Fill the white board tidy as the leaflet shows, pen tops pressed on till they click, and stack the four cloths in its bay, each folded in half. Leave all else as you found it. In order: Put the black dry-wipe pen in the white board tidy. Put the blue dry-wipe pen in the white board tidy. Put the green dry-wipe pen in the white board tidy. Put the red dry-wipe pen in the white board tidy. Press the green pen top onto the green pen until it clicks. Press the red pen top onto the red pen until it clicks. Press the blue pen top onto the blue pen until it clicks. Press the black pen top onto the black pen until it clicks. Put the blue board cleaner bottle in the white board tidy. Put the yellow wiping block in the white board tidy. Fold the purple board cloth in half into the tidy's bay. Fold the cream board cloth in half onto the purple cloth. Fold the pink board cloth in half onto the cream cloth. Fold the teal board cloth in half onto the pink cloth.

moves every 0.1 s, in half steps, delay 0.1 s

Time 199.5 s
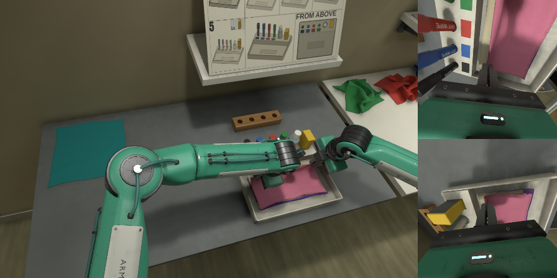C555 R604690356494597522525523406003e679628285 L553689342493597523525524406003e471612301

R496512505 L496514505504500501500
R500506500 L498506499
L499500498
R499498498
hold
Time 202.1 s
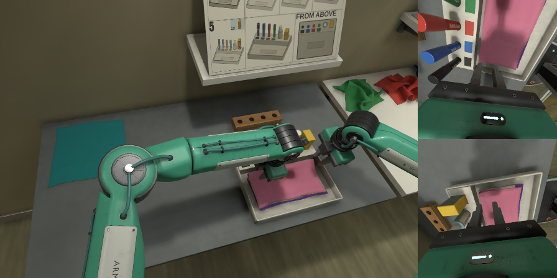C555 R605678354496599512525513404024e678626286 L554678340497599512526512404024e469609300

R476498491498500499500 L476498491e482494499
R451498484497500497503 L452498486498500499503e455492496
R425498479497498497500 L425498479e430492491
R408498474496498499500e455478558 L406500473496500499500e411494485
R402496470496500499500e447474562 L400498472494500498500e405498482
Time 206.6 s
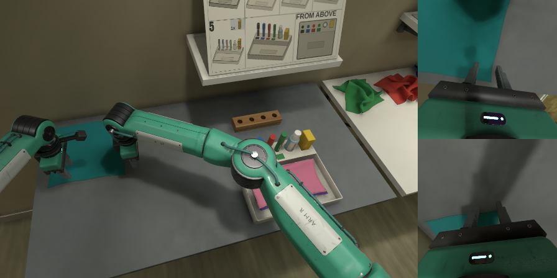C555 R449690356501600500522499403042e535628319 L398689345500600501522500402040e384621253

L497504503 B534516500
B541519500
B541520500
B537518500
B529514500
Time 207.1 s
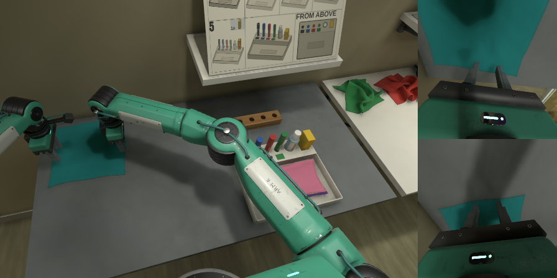C555 R434691374501600499522499403042e521629334 L383690363501600500522500402040e371621268

B516508500
hold
hold
hold
hold
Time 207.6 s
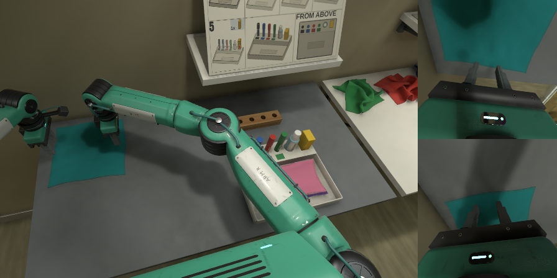C555 R431690378501600500522500403042e516628342 L379689366500600501522501402040e365621274

hold
hold
hold
hold
hold
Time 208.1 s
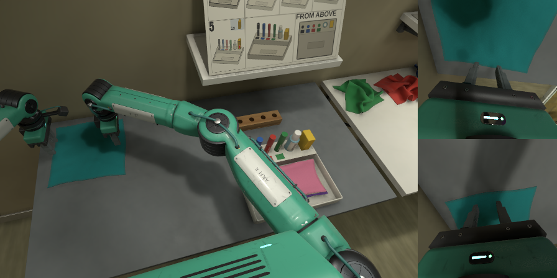C555 R430691378501600499522499403042e516628341 L379689367501600500522500402040e365621275

hold
R503506497 L502506499
R505512495 L505514497
R505520495502502501500 L505522495500502500500
R505524495501504502500 L505526495
R505524495 L503526497
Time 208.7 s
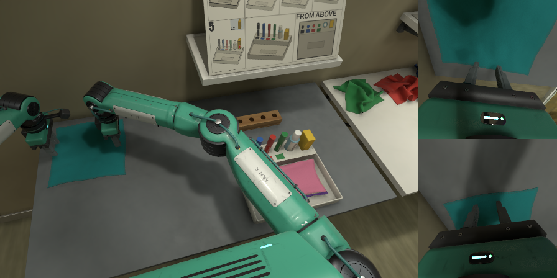C555 R430694378501600500522500402042e516630342 L379693367501600500521500402040e365623275

R505520495 L503522497499500502500
R504516495 L503518497
R503514497 L502512499
R502510499 L502508499
R502504499 L502504499
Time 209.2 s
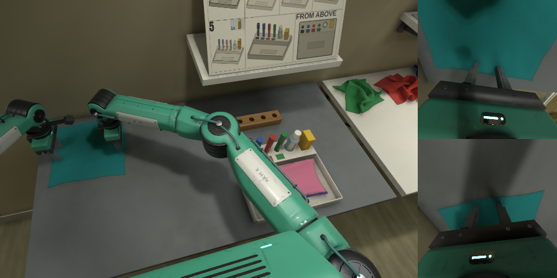C555 R431700377500600500521500402042e517633342 L379699366500600500521500402040e365626275

R502504499
L502504499
hold
hold
R502504499500500500496 L502504499498502499497
hold
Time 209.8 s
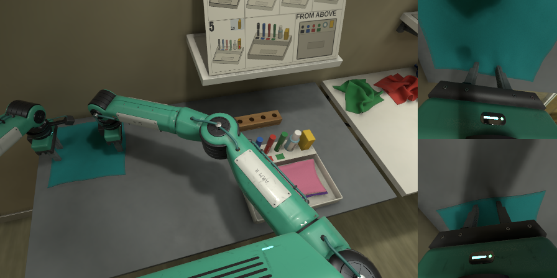C555 R431700377500600500520500402039e517633342 L379699366500600500520500402038e365626276

L502504499500500500500
hold
R503504497500500500490 L503504497498500499492
R503504497500500500490
hold
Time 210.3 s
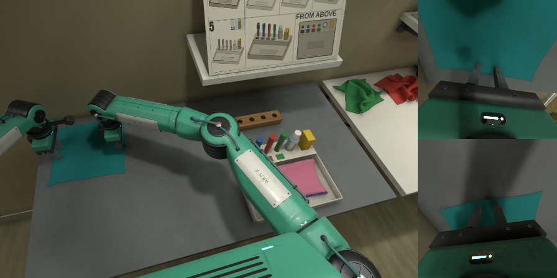C555 R431700377500600500520500402030e517633342 L379699366500600500521500402030e365626276

hold
R502504499498500499493 L503504497500500500492
hold
R503504497500500500490
hold
R502504499500500500509
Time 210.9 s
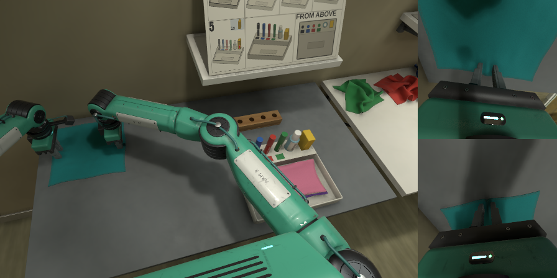C555 R431700377500600500520500402016e517633342 L379700366500600501521501402023e365626275

hold
hold
R502498499 L502498499500500500500
hold
L502498499500500500503
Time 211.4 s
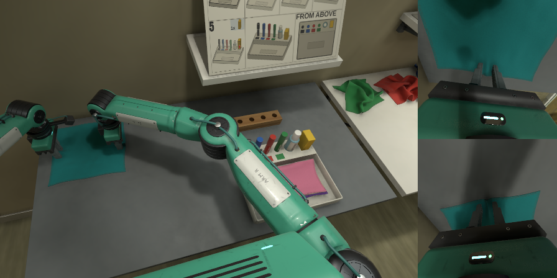C555 R431700377500600500520500402025e517633342 L379699367500600501521501402022e365626275

hold
hold
R502502499 L501502498500500500497
R502504499500500500490 L501504498500500500490
R502504499500500500490
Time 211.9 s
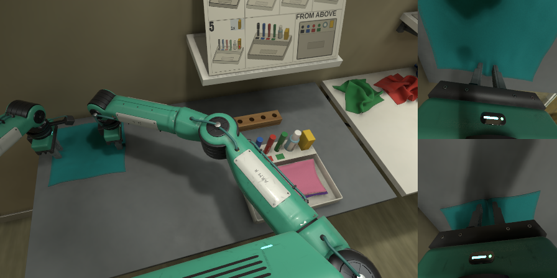C555 R431700377500600500520500402015e517633342 L379699366500600501520501402016e365626275

hold
hold
R502504499500500500494 L502504499500500500492
L502504499500500500492
L502502499500500500503
R502504499500500500495 L502502499500500500495
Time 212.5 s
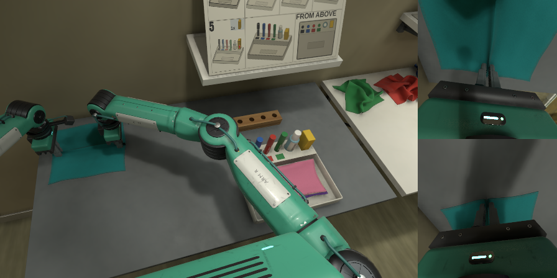C555 R431700377500600500520500402010e516633342 L379700367500600501521501402007e365626275

R502504499500500500495 L501504498500500500495
hold
hold
hold
R502504499500500500490
L502502499499500502490
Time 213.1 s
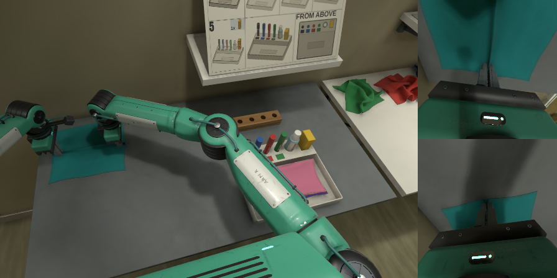C555 R431700377500600500520500402004e516633342 L379700367500600501520501402003e365626275

hold
hold
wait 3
R502496499 L501496498498500499500
R502488499499500502500 L501490498
R502480499 L502480499
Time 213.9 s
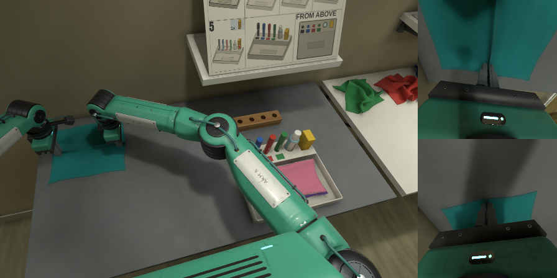C555 R431700377500600500520500402003e516633342 L379699367500600500520500402003e365626275

R505472497 L502470499500500500500
R505468497 L502468499
R502468499 L502468499498500499500
R502464499 L502464499
R503456497 L502458501
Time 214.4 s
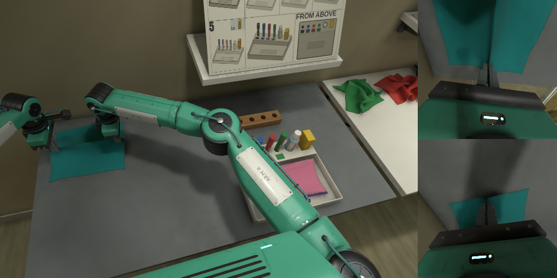C555 R431691377500600500520500402003e518628343 L379691367500600500520499402003e365623275

R503450497 L502452499e505482505
R502450499 L502450499e505478504
R502452499 L502450499e505480504
R502452499 L502450499
R502450499 L502450501
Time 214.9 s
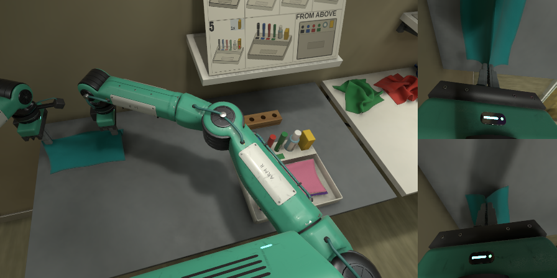C555 R431679377500600500520500402003e518623342 L379679367500600500520500402003e365618274

R505450497 L502452499
R505452497 L502450499
R504452499 L502450499
R502462499 L502462499
R502474499 L501474498
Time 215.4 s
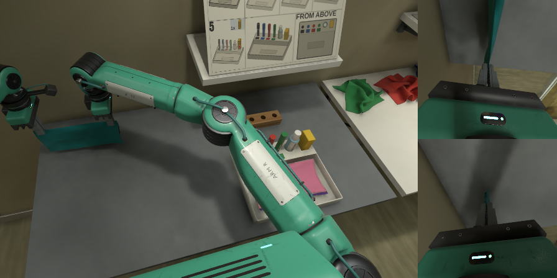C555 R431666377500600500520500402003e517615340 L379665367500600499520499402003e366613274

R505486497 L502486501
L502494499
R504498499 Le503496503
hold
hold
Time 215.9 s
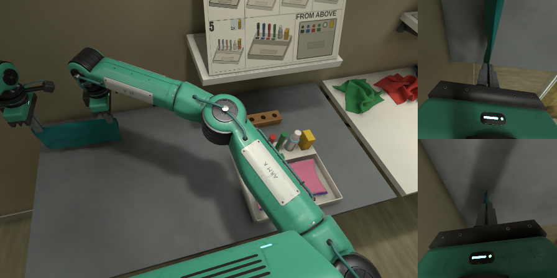C555 R431664377500600500520500402003e517614340 L379664367500600499520499402003e366612274

hold
hold
hold
hold
hold
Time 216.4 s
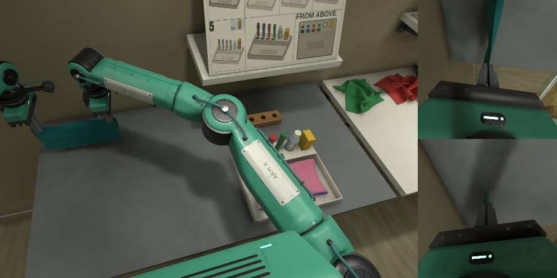C555 R431664377500600500520500402003e517614340 L379664367500600499520499402003e366612274

hold
hold
hold
hold
hold
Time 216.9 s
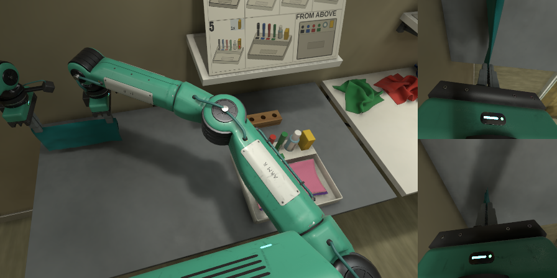C555 R431664377500600500520500402003e517614340 L379664367500600499520499402003e366612274

hold
R505498495 L505496497
R520494487 L520492487500498500500
R538490475499498502500 L539488474
R558484464499496502500 L559484459500498500500
R573480456498496499500 L574482450500496500500
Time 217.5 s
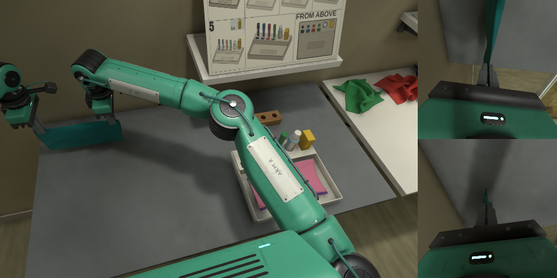C555 R434663375499600500521501402003e524613344 L383663364500600500521500402003e365611272

R576480451498496499500 L577480447500496500500e493486479
R576482451498496499500 L575480446500496500500e496484484
R580482454 L579482449498496499500e498490491
R582484459498498499500 L583484455499496498500e504490501
R585486464499496498500 L586486462e508486508
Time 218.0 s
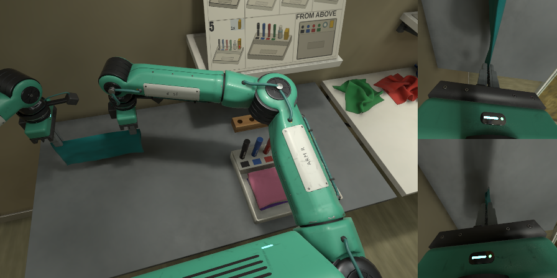C555 R454659362499600501524501403003e548607352 L403659350500600500525500403003e363608266

R588488467 L591486465500498500500
R589490473 L593488472
R591492478 L593490479
R593492480 L593492480e530480542
R595492481e589496494 L595492481e533478545
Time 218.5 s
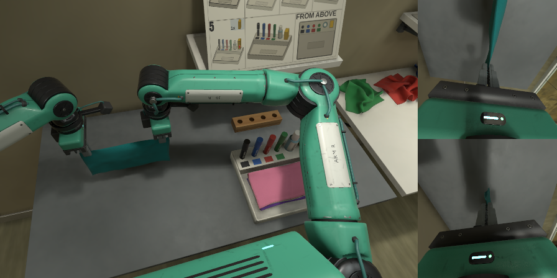C555 R481656354500600501526501403003e577604354 L430655341500600501526501403003e368602273

R595492481e590496490 L595492481e537480546
R595492481 L592492482e540480549
R593492481 L592492482e541480547
R593492481 L592492482e548480549
R592494482 L592492484e552480550
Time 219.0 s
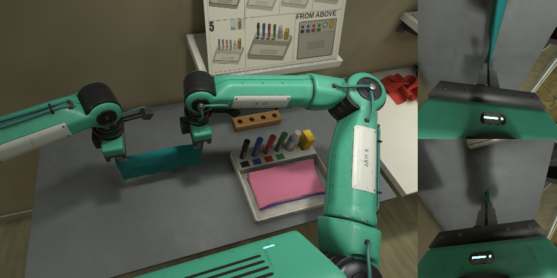C555 R504655349500600500526501403003e597604351 L453654336500600500526500403003e377597283

R594494485 L592494484e557478549
R593494489 L593494489
R593494493 L593494493
R594496499 L592496499
R593496503 L592496505e576488548
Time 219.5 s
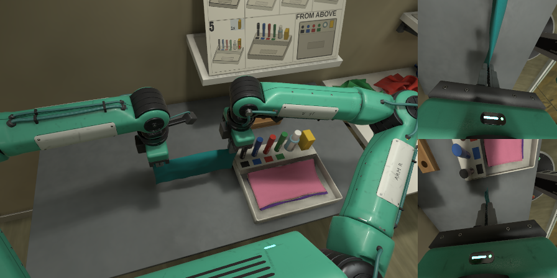C555 R530654346499600500526500403003e623608341 L479653333500600500526500403003e394591296

R591496509 L591496509e581488544
R590498513 L590496513e582494542
R589498517 L589498517e582498540
R588498519 L588498519e585500537
R588498519 L588498521e586504533
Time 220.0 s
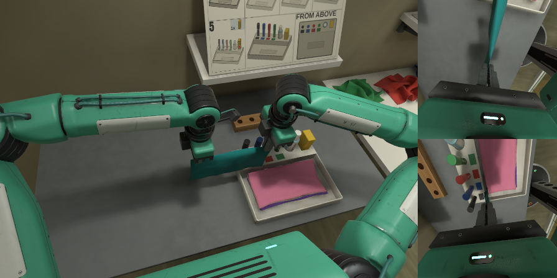C555 R558654350499600500526500403003e648616322 L508652337500600500526500403003e422588310

R588498519 L588498521e586506526
R588498519 L588500521e587508523
R584498520 L584500520e586510520
R570498518 L570498518e573510514
R556500516 L554500515
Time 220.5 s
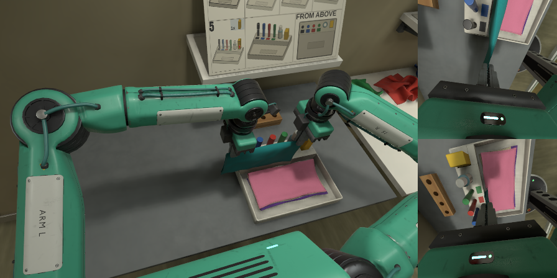C555 R581654355499600499526500403003e658622309 L531652342500600499526499403003e441589315

R548500516 L546500515
R546500515 L547500517
R547500517 L549500518
R547502517 L547502517e556510501
R540506513 L537506515
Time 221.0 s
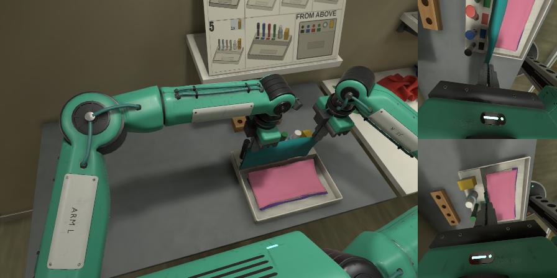C555 R596654360500600499526500403003e662626301 L545653347500600499526499403003e457593317

R528512510 L528510510
R513518506 L513518504
R504520501 L504524501
R501522498 L499524498
R499524496502500501500 L499524496
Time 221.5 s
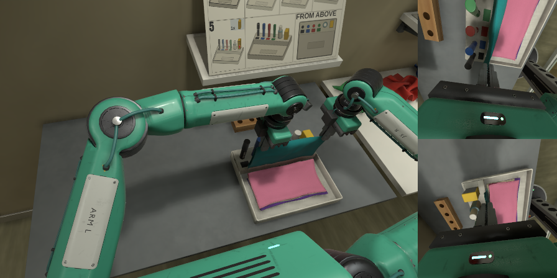C555 R603659363500600499526499403003e664628297 L552657350500600500526500403003e464596318

R501518488 L501518490
R504512480 L504512480
R503508476 L505508474e505496497
R503506474 L506506473
R506506473 L506506473
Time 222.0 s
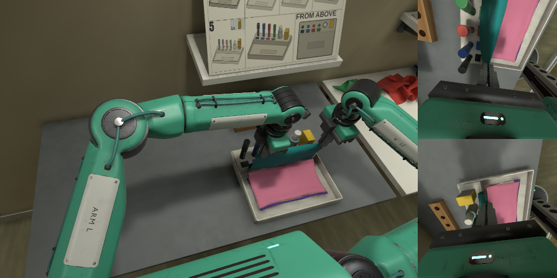C555 R604664359500600500526500403003e666630292 L554663346500600500526500403003e465597318

R506506473 L505508474502500501500
R505508474502500501500 L505510474
R505512474 L505512474502500501500
R505514474502500501500 L503514474
R505514474 L505516474502500501500
